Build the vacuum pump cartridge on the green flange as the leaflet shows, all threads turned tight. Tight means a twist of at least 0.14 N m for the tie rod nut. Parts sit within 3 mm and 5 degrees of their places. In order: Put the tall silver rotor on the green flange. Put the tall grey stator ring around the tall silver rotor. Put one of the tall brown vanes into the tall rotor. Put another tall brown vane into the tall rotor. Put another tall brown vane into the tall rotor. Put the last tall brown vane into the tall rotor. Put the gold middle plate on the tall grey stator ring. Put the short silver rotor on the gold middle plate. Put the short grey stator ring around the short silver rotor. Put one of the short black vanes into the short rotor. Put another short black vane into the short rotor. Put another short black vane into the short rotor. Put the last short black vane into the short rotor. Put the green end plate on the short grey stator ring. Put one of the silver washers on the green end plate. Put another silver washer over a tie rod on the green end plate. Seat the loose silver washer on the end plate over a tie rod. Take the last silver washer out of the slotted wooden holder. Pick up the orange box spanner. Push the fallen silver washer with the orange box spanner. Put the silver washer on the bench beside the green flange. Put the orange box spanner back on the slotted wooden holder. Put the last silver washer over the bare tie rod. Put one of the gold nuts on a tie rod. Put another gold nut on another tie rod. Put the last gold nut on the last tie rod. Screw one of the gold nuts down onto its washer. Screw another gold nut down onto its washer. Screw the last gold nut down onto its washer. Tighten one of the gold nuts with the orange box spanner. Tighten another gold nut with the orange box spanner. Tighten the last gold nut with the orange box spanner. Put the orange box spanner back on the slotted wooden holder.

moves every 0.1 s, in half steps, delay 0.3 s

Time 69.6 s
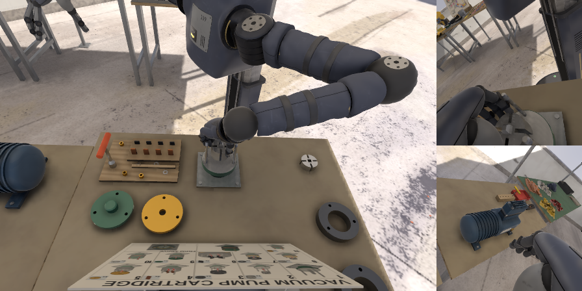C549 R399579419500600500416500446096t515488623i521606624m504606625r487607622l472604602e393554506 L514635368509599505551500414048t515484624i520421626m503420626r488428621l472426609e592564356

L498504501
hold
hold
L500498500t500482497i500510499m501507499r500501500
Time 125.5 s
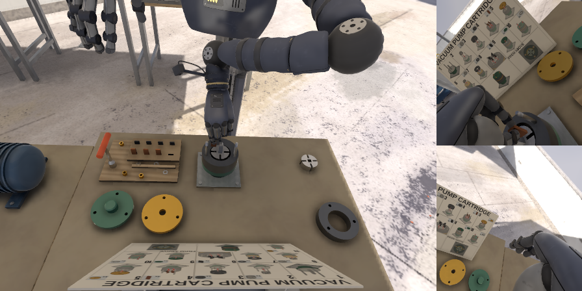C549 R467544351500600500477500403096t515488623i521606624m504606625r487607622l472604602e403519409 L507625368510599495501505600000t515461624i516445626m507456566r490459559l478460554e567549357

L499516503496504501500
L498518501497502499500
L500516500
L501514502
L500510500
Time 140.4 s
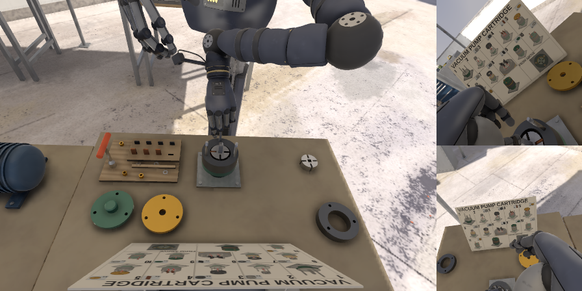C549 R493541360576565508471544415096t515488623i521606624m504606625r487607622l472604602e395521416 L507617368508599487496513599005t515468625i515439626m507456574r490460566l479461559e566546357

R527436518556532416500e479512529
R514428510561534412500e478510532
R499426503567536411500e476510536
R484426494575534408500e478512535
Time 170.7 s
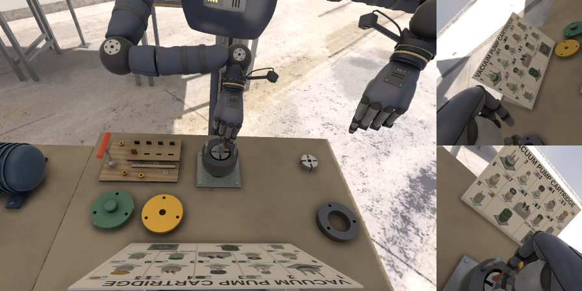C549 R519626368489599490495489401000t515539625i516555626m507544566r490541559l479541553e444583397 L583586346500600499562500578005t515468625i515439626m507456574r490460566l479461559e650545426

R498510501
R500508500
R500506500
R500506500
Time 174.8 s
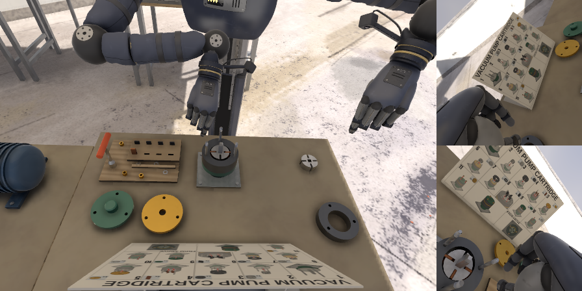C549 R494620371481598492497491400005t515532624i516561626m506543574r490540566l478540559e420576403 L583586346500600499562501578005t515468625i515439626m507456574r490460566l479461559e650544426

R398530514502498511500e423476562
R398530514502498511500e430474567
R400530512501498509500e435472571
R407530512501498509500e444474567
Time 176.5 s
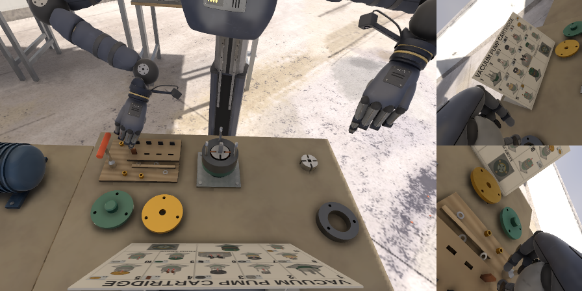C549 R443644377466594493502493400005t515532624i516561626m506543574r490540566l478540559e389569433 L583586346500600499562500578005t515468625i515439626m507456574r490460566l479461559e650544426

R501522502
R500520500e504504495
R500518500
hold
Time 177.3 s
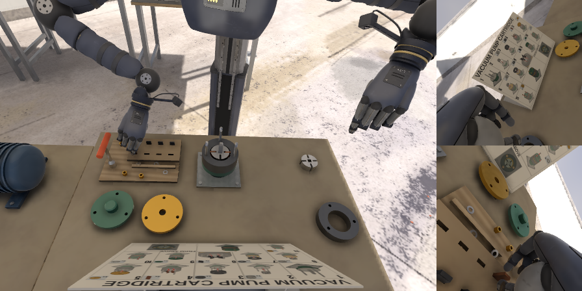C549 R444651377466594493502494400005t515532624i516561626m506543574r490540566l478540559e391572432 L583586346500600499562500578005t515468625i515439626m507456574r490460566l479461559e650544426

hold
Rt499505500i500494500
hold
Rt500505500i501494500
Rt500505500i501494500
Ri501495499
Rt500502499
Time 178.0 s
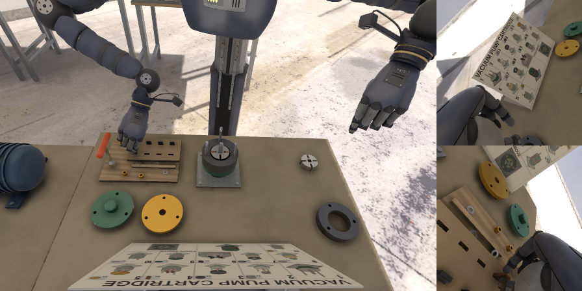C549 R444651377466594493502493400000t515537624i516556626m506543574r490540566l478540559e391572432 L583586346500600499562500578005t515468625i515439626m507456574r490460566l479461559e650544426

Rt501506497i501493497m500500498r500500498l500500498
Rm500500497r500500497
R500492500t501507498m500500497l501500497
R501478502m500500497r500500497
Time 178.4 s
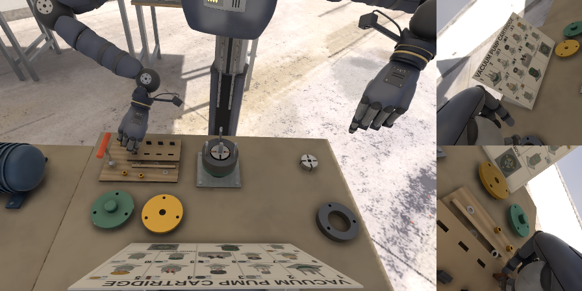C549 R444651377466594493502493400000t515538624i517554626m506543573r490540565l478540558e391572432 L583586346500600499562500578005t515468625i515439626m507456574r490460566l479461559e650544426

R501464502498494501500m500500497r500500497l501501498
R501454502498486501500
R504442499500478500500m500500497r499501498l500501498
R512428499500470500500e474446515
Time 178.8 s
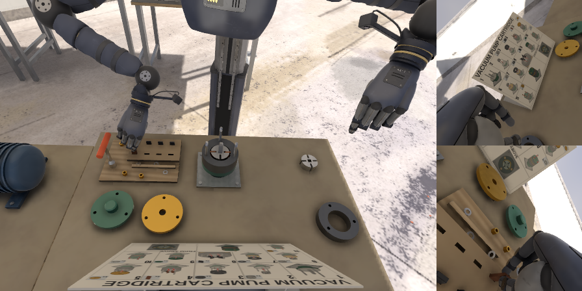C549 R444647378466594492504493400000t515538624i516554625m506544569r491540561l479540556e390570433 L583586346500600499562500578005t515468625i515439626m507456574r490460566l479461559e650544426

R522418497499462498500e476440514
R536416492499456498500e481444511
R551422490500454500500e491454497
R564430488500452500500e501458480
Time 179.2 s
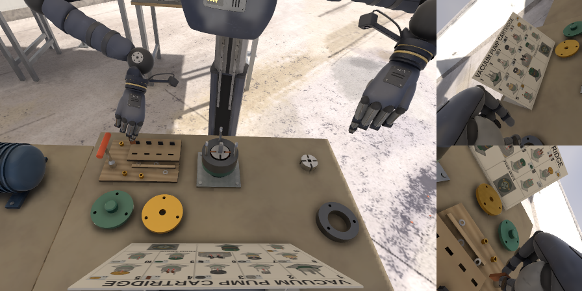C549 R447632377469594484526492404000t515538624i516554625m506544567r490541559l479541554e385559436 L583586346500600499562500578005t515468625i515439626m507456574r490460566l479461559e650544426

R579444485499452498500e510466462
R590456480499454498500e523472441
R598470477500454500500
R602480476500458500500
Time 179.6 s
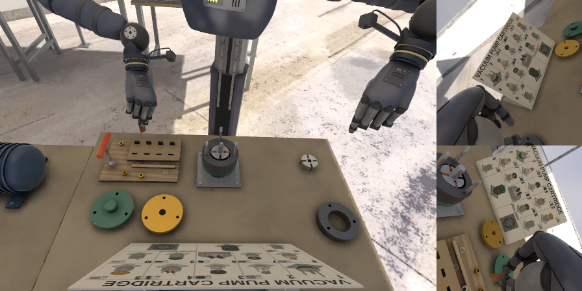C549 R464615373478593472562491422000t515538624i516554625m506544567r490541559l479541554e384550432 L583586346500600499562500578005t515468625i515439626m507456574r490460566l479461559e650544426

R604486478501460497500
R604488478501460497500e558482425
R602490476499458498500e563472426
R601496478499458498500e565472432
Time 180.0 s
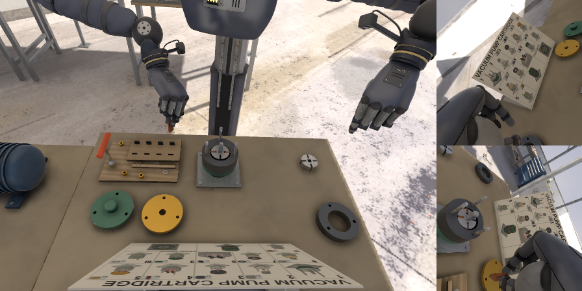C549 R484611369487594468581492443000t515538624i516554625m506544567r490541559l479541554e394547415 L583586346500600499562500578005t515468625i515439626m507456574r490460566l479461559e650544426

R589512481499458498500e561480444
R568532486501458497500e557488456
R541546489501464497500e542490469
R520552494499470498500
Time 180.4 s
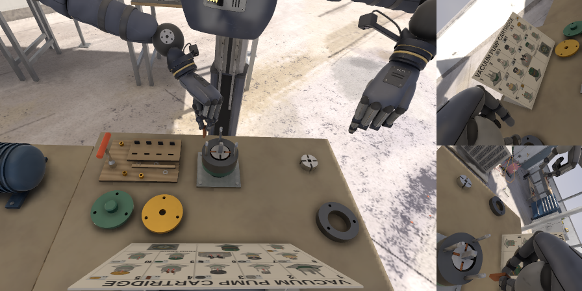C549 R506611364498594465595491471000t515538624i516554625m506544567r490541559l479541554e409541400 L583586346500600499562500578005t515468625i515439626m507456574r490460566l479461559e650544426

R509548499499478498500
R503538501499488498500
R498526501
hold
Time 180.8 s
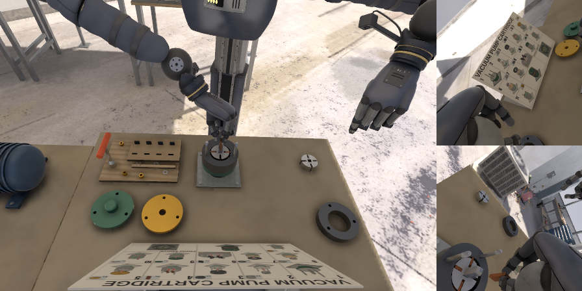C549 R513622362507593465599490494000t515538624i516554625m506544567r490541559l479541554e417540395 L583586346500600499562500578005t515468625i515439626m507456574r490460566l479461559e650545425

hold
R500500500
hold
hold
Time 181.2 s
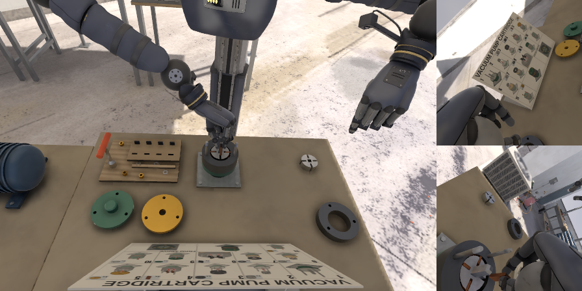C549 R513625362508593465599490496000t515538624i516554625m506544567r490541559l479541554e417542395 L583586346500600499562500578005t515468625i515439626m507456574r490460566l479461559e650545425

hold
R499506503502500503500
R501514504502502506500
R502516503
R501516502
R500512500
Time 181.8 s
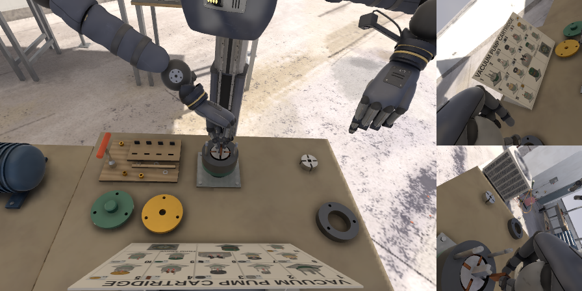C549 R513626363507594466600491496000t515538624i516554625m506544567r490541559l479541554e418543394 L583586346500600499562500578005t515468625i515439626m507456574r490460566l479461559e650545425

R500510500
R500508500
R498506501
R500504500
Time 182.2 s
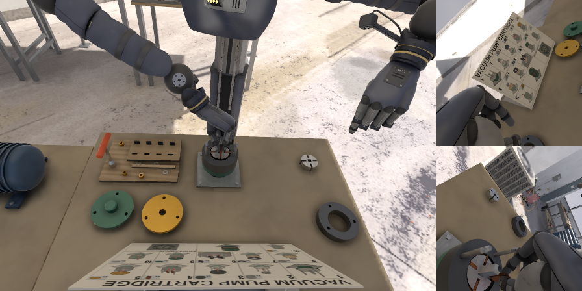C549 R513629363506594466600492495000t515538624i516554625m506544567r490541559l479541554e419546394 L583586346500600499562500578005t515468625i515439626m507456574r490460566l479461559e650545425

R500504500
R500504500
hold
hold
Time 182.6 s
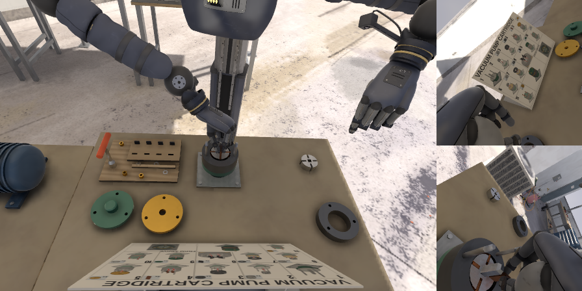C549 R513631363506594466600492495000t515538624i516554625m506544567r490541559l479541554e419547394 L583586346500600499562500578005t515468625i515439626m507456574r490460566l479461559e650545425

hold
R498508501
R499518503
R499522503
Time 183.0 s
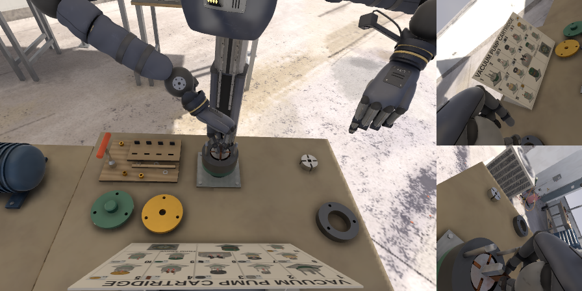C549 R513631363506594466600492495000t515538624i516554625m506544567r490541559l479541554e419547394 L583586346500600499562500578005t515468625i515439626m507456574r490460566l479461559e650545425

R499520503
R500512500
hold
Rt503507498r500501499
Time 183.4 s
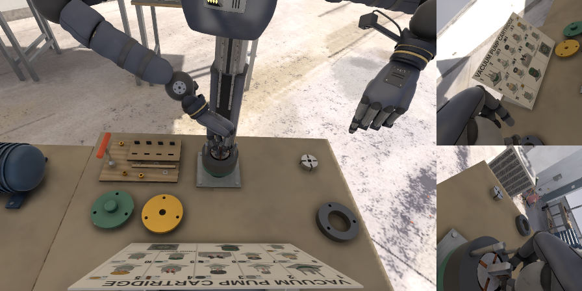C549 R513635363506594466600492495000t515538624i516554625m506544567r490541559l479541554e419551395 L583586346500600499562500578005t515468625i515439626m507456574r490460566l479461559e650545425

hold
Rt502505499i501496499
Rt500502500i500499500r500500501
Rt500499500i500501500
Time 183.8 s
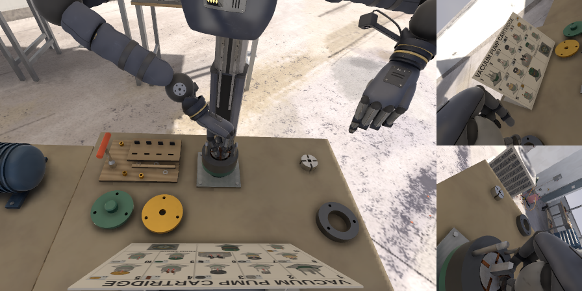C549 R513635363506594465600492495000t515538624i516554625m506544567r490541559l479541554e419551395 L583586346500600499562501578005t515468625i515439626m507456574r490460566l479461559e650545425

Rt500497500i500501500
Rt500496500i500502499
Rt500494500i499504499
Rt501493500i499506499m500500502r500500502l500499502
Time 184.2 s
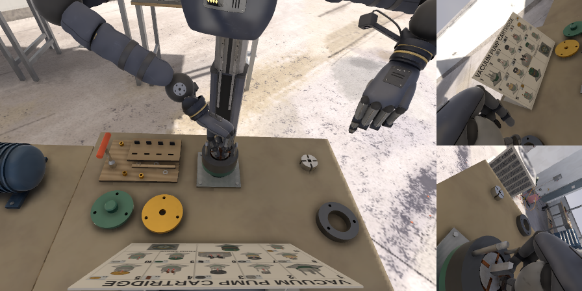C549 R513635363506594465600492495000t514538624i516556626m506544567r490541560l479541554e419551395 L583586346500600499562500578005t515468625i515439626m507456574r490460566l479461559e650545425

R498502501t501493500i499504500m500500505r500498503l500498503
R498500501t501493501m500500505r500498503
R498490501m500500505r500499503l501499503
R500480500t502495501m500500502
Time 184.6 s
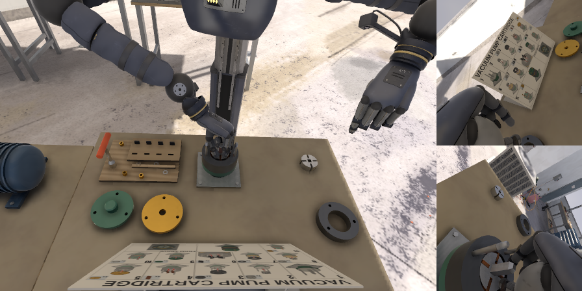C549 R513636363506594466600492495004t514533623i516561625m506543570r490540562l478539556e419552395 L583586346500600499562500578005t515468625i515439626m507456574r490460566l479461559e650545425

R500466500t501501500m500500502r500500502
R500454500t500503500r500501502l500500501
R500448500t500504500
R500444500
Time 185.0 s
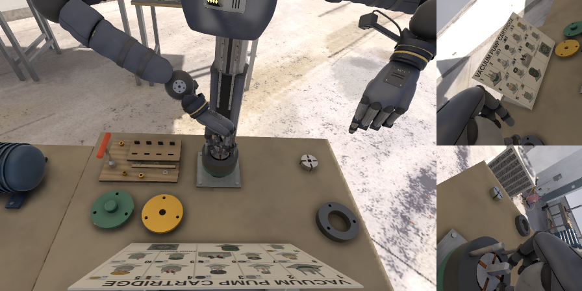C549 R513631363505594466600492495009t516528624i516561625m506543573r490539565l479539559e418548394 L583586346500600499562500578005t515468625i515439626m507456574r490460566l479461559e650545425

R500450500
R500460500
R500478500
hold
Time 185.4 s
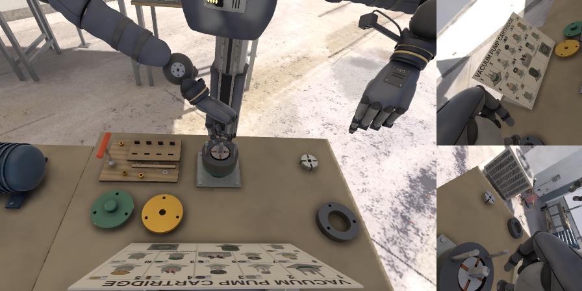C549 R513619363505594466600492495005t516532624i515561625m506543574r490540566l479539559e418537394 L583586346500600499562500578005t515468625i515439626m507456574r490460566l479461559e650545425

hold
R500500500
Rt499500500i500501500
Rt499492502i499511501m500501505r500500501
Rt498470502i498535499m499512524r499502515l501499504
Rt499450494i502552491m497546540r496524541l499507530
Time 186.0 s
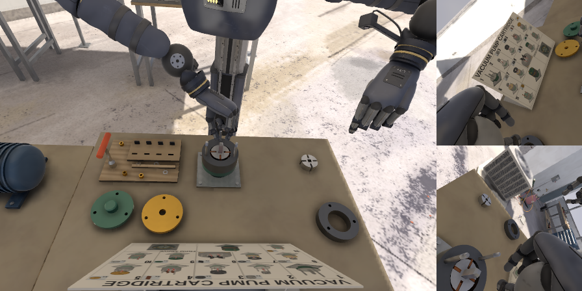C549 R513617363506594466600492495005t515532624i516561625m506543574r490540566l479539559e418534394 L583586346500600499562500578005t515468625i515439626m507456574r490460566l479461559e650545425

Rt500447485i502551483m498577529r494564544l494541545
Rt499461481i504530486m499573507r496586519l488578525
Rt500480486i505517489r500565497l490574497
Rt501492493r503530490l497542482
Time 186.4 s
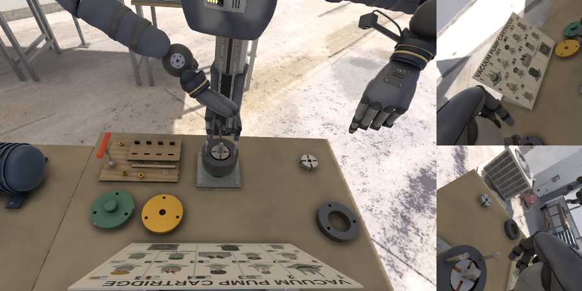C549 R513617363506594466600492495096t514485621i516613618m504587616r487564609l477547592e418534394 L583586346500600499562500578005t515468625i515439626m507456574r490460566l479461559e650545425

Rt501497497r502509495l502512490
Rt501503503i500496504m500496504r501497503l503502498 L498500501t500503500i499496500
R498502501504506499500i500495504 L492506506502496503500t500512500i499488500
R498504501512514499500t500504504i500495504m500495504r500495504l501499501 L485510513507494507500t501520500i500480500
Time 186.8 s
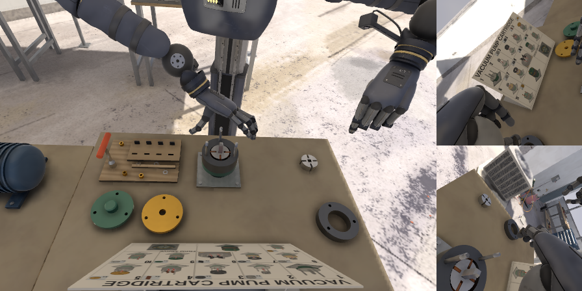C549 R513617363506594466600492495096t515464607i521629607m504630608r487629606l469620589e418534394 L583586346500600499562500578005t515468625i515439626m507456574r490460566l479461559e650545425

R497508499516520499500t500503502i500498501m500499500r500498502 L478514517508492509500t500525500i500476500
R497510499521526498500t500510505i500494503m500497500e505508497 L475516520507492510500t500526500i500474500
R494512502525532495500t500502501i500500501m501500500 L471520522508490512500t500519499i500482499
R494512502527534494500t500506504i500497502m500498502 L468522524509488513500i500491499
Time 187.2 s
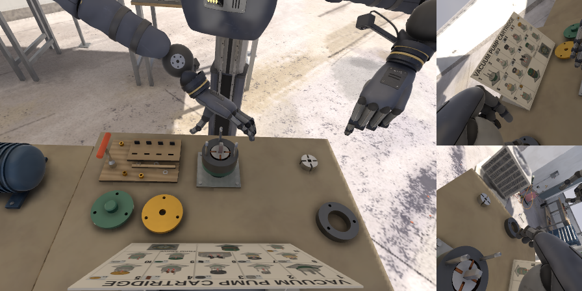C549 R513618364504596471599492488096t515468611i521624612m504625613r487625609l471620589e418536394 L581587348496600503560500580028t515483625i515423626m507456574r490460566l479461559e650545426

R491514501528536491500t500513506i500493503m500495502 L463526530510486518500
R491514501528536488500t500497499i500499500m500501500 L459526533511484519500
R491516504527538486500i500504498m500501500 L458530534511484519500
R491516501526538485500t500490495 L456532535511484519500
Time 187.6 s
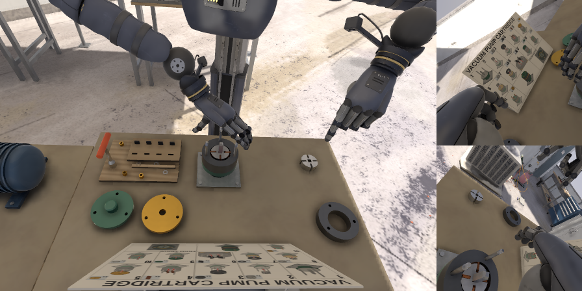C549 R511621364503599489593493463096t515475615i521621614m504623613r487624610l471620590e417540395 L574592353487599508553500585061t515505624i515401625m507456574r490460566l479461559e650544427

R489516502525538483500 L455532538510484522500
R489516502524538481500 L456532535509482523500
R489516505523536480500 L457534529507482522500e502488489
R489516505520536477500 L458534526507482522500e497484478
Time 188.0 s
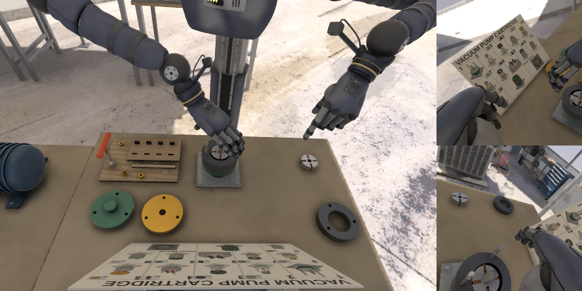C549 R510624365513599508577495437096t515471613i521623613m504623614r487624610l471620590e412550399 L564599361470595514542500591062t515505624i515401625m507456574r490460566l479461559e650544428

R489518505518538476500 L460534523509482523500e495490472
R489518505516536474500 L464534518507482524500
R492516506513532477500 L469534519506484523500
R492512506510528479500 L473532521505486518500
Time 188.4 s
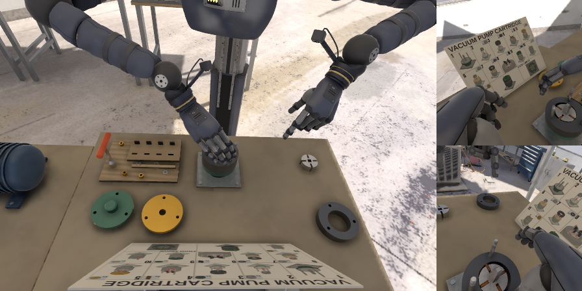C549 R508627367533593518555496417096t515471613i521623613m504623614r487624610l471620590e406562407 L554606367453587514529500596062t515505624i515401625m507456574r490460566l479461559e649542424

R492512506508526480500 L475532524504488517500
R493514504506526481500 L475532527501488516500
R493514504506526481500e500532529 L476532528501486516500e486516461
R495514506507528478500e497552556 L476534528503486519500e485530464
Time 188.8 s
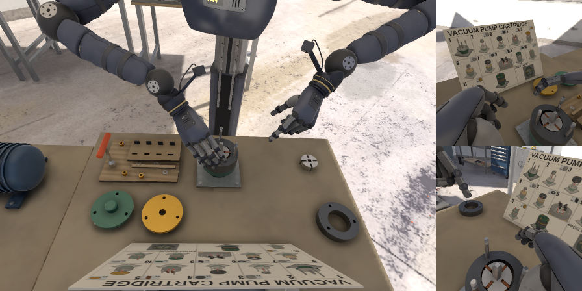C549 R507630368552584516533497406096t515471613i521623613m504623614r487624610l471620590e402575418 L546613372439578511518500598062t515505624i515401625m507456574r490460566l479461559e648542416

R495514506504532473500 L476544528503484522500e481544462
R494518509504532473500 L481544525500486522500e479548466
R495514506501524480500 L486532519500490517500e487542485
R495510503501516487500 L492522510500494510500e494534502
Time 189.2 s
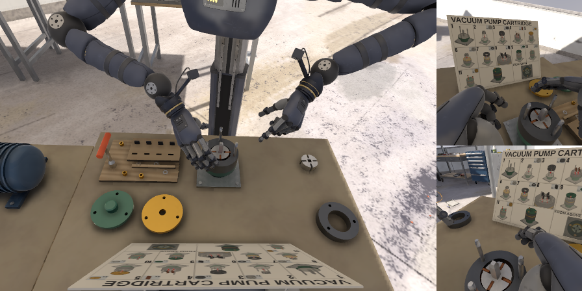C549 R506634368570571505509499400096t515471613i521623613m504623614r487624610l471620590e402587431 L540622378427568505507500600062t515505624i515401625m507456574r490460566l479461559e644548407

R499508503500512490500 L495518506500496507500e498530511
R501506502499512491500 L493518507500496507500e501536523
R499506503499512491500 L496518508502494506500e504540534
R499506503500510490500 L497518509502494506500e505540543
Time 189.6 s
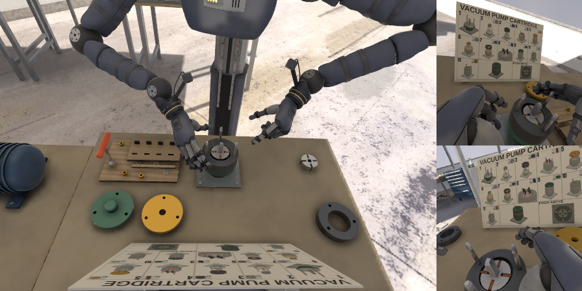C549 R505635369577563496495500400096t515471613i521623613m504623614r487624610l471620590e404596442 L538627381421561501501500600062t515505624i515401625m507456574r490460566l479461559e642556406

R499506503499510491500 L497518507500496507500e504540548
R499506503499510491500 L498518504500496507500e503540554
R501506502499510491500 L497518502500494507500e500542558
R500506500499510491500 L497520502498494508500e497546567
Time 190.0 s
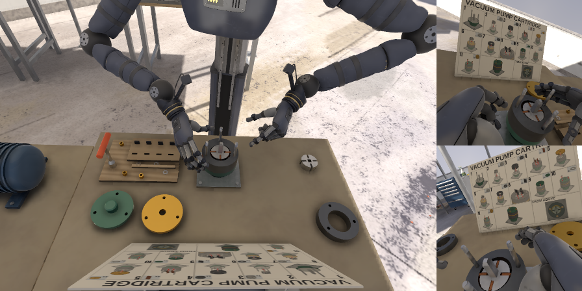C549 R505636369581558489487500401096t515471613i521623613m504623614r487624610l471620590e408601450 L536631382417556498498500600062t515505624i515401625m507456574r490460566l479461559e643565415

R499506503499510491500 L495522503498494508500e490556584
R501508502498510494500 L499524503498492508500e482558602
R507512500 L503524501498492508500e474552605
R515516497 L506522501499494506500e473540588
